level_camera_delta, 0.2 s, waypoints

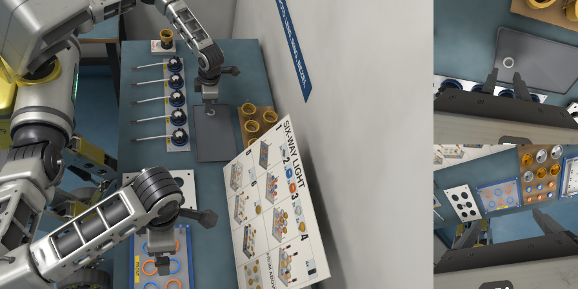R -50 770 287, 0 100 0, 11 0 -99, 110. L 43 1033 854, 0 100 0, 11 0 -99, 33. Base. Camera 1081, 6 83 56, 100 -7 0

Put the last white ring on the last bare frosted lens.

R500500500 L504508498500500499500
